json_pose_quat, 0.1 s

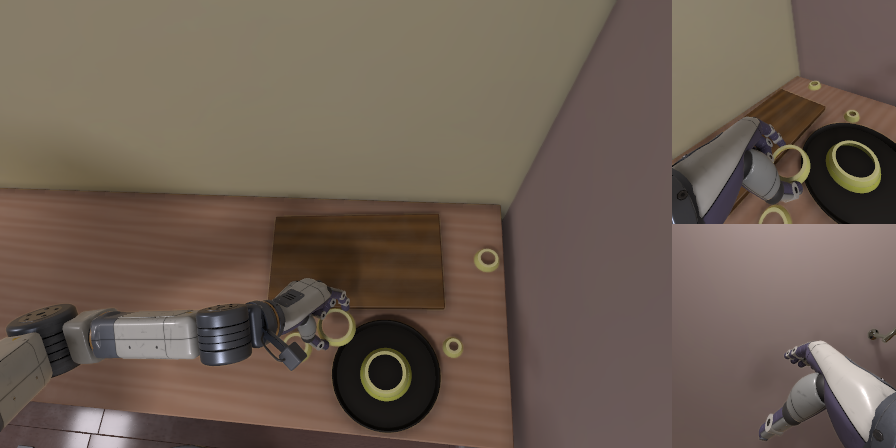R 499 -62 484, 45 89 -8, 89 -44 8, 96, tips 15 -12 123, 21 106 124, 4 106 125, -13 107 122, -28 104 102. L 369 541 73, 38 -9 -92, -25 -97 0, 38, tips 15 -9 125, 15 -81 125, 6 -44 66, -10 -41 59, -21 -40 54. Camera 499 398 858, -20 37 -91, 96 26 -11
{"right": {"position": [0.499, -0.062, 0.484], "rotation": [0.333, -0.611, -0.409, -0.590], "gripper": 0.096, "thumb": [0.015, -0.012, 0.123], "index": [0.021, 0.106, 0.124], "middle": [0.004, 0.106, 0.125], "ring": [-0.013, 0.107, 0.122], "little": [-0.028, 0.104, 0.102]}, "left": {"position": [0.369, 0.541, 0.073], "rotation": [0.023, 0.972, -0.124, 0.197], "gripper": 0.038, "thumb": [0.015, -0.009, 0.125], "index": [0.015, -0.081, 0.125], "middle": [0.006, -0.044, 0.066], "ring": [-0.010, -0.041, 0.059], "little": [-0.021, -0.040, 0.054]}}

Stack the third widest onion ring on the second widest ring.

{"right": {"position": [0.500, -0.062, 0.483], "rotation": [0.332, -0.611, -0.409, -0.591]}, "left": {"position": [0.413, 0.517, 0.076], "rotation": [0.034, 0.966, -0.164, 0.200], "gripper": 0.023, "thumb": [0.016, -0.015, 0.124], "index": [0.016, -0.076, 0.125], "middle": [0.006, -0.044, 0.067]}}
